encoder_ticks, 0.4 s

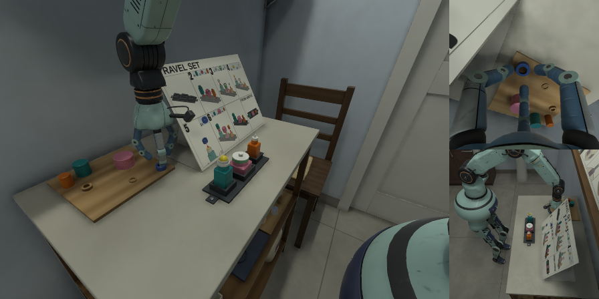R joints -4 51 86 0 39 -98, 566 41 853, 0 0 -100, -21 98 0, 40, tips 0 -28 147, 24 14 147, -25 14 147. Torso joints 317. Base. Camera 115 239 1144, 62 -60 -50, -70 -72 1
2002,2624,3023,2045,2495,932,40,0,-28,147,24,14,147,-25,14,147,317,0,0,2048

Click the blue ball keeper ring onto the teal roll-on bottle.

2005,2627,3022,2045,2488,931,40,0,-28,147,24,14,147,-25,14,147,317,0,0,2048
